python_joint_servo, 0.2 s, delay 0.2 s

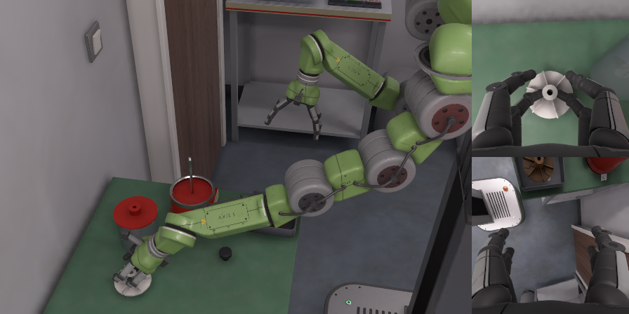R joints 2 -41 65 99 130 146 131, 393 -170 193, 18 14 -97, 98 -14 16, 126, tips 18 -74 147, 18 74 147, -18 74 147, -18 -74 147. L joints 15 30 25 21 31 -46 73, 750 320 49, 62 -5 -78, -7 -100 0, 46, tips 18 31 146, 18 -31 147, -18 -18 146, -18 18 146. Torso joints 785. Base. Camera 289 1171 1212, 15 -75 -65, -98 -19 -1
right.servo_j([0.033, -0.724, 1.130, 1.732, 2.274, 2.556, 2.281])
right.gripper.move(0.126)
right.move_thumb(0.018, -0.074, 0.147)
right.move_index(0.018, 0.074, 0.147)
right.move_middle(-0.018, 0.074, 0.147)
right.move_ring(-0.018, -0.074, 0.147)
left.servo_j([0.255, 0.521, 0.434, 0.361, 0.534, -0.802, 1.270])
left.gripper.move(0.046)
left.move_thumb(0.018, 0.031, 0.146)
left.move_index(0.018, -0.031, 0.147)
left.move_middle(-0.018, -0.018, 0.146)
left.move_ring(-0.018, 0.018, 0.146)
torso.move(0.785)
base.move(0.000, 0.000, 0.000)

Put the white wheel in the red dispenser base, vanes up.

left.servo_j([0.235, 0.317, 0.763, 0.451, 0.527, -1.042, 1.453])
left.move_thumb(0.019, 0.031, 0.146)
left.move_index(0.018, -0.030, 0.147)
left.move_middle(-0.018, -0.004, 0.141)
left.move_ring(-0.018, 0.004, 0.141)
